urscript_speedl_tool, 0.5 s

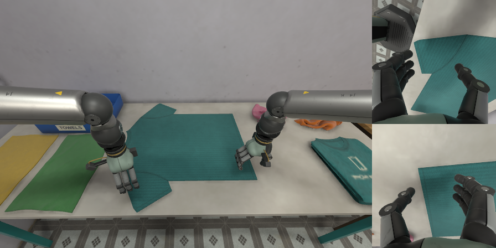R 282 567 374, 0 100 0, -100 0 0, 82, tips 0 -51 145, 23 49 147, 0 49 147, -23 49 147. L -214 521 291, -1 100 -1, -37 0 93, 87, tips 0 54 145, 23 -51 147, 0 -51 147, -23 -51 147. Base. Head 0 42. Camera 672, 0 67 74, 100 0 0

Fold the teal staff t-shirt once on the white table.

speedl(in_tool([0.011, -0.014, 0.036, -0.02, 0.01, 0.00]), a=5) # right
rq_move(101) # right
set_thumb([0.000, 0.015, 0.000]) # right
set_index([0.000, -0.007, 0.000]) # right
set_middle([0.000, -0.007, 0.000]) # right
set_ring([0.000, -0.007, 0.000]) # right
speedl(in_tool([-0.021, -0.050, 0.059, 0.00, 0.00, -0.65]), a=5) # left
rq_move(100) # left
set_thumb([0.000, -0.010, 0.000]) # left
set_index([0.000, 0.005, 0.000]) # left
set_middle([0.000, 0.005, 0.000]) # left
set_ring([0.000, 0.005, 0.000]) # left
set_base([0.000, 0.000, 0.000])
set_head([0.00, 0.00])
